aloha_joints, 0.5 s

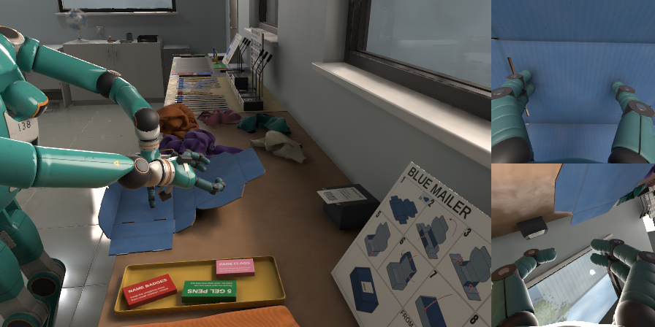R joints 56 64 -67 89 37 2 -30, 632 -204 169, 74 59 -31, -49 80 35, 46, tips 0 -32 130, 12 31 131, -12 32 131. L joints 71 25 -72 79 -113 82 -22, 455 21 17, 0 0 -100, 0 -100 0, 119, tips 0 68 145, 12 -68 146, -12 -68 146. Torso joints 482. Base. Camera 584 -1135 576, 13 92 -38, 99 -14 0
[1.233, 0.434, -1.257, 1.387, -1.972, 1.424, -0.383, 0.94, 0.000, 0.068, 0.145, 0.012, -0.068, 0.146, -0.012, -0.068, 0.146, 0.979, 1.122, -1.164, 1.545, 0.654, 0.039, -0.516, 0.37, 0.000, -0.032, 0.130, 0.012, 0.031, 0.131, -0.012, 0.032, 0.131, 0.482, 0.000, 0.000, 0.000]

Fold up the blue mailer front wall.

[1.215, 0.434, -1.265, 1.374, -1.977, 1.402, -0.398, 0.83, 0.000, 0.060, 0.147, 0.012, -0.061, 0.148, -0.012, -0.061, 0.148, 0.955, 1.094, -1.156, 1.428, 0.134, 0.320, 0.133, 0.36, 0.000, -0.032, 0.130, 0.012, 0.031, 0.131, -0.012, 0.031, 0.131, 0.481, 0.000, 0.000, 0.000]
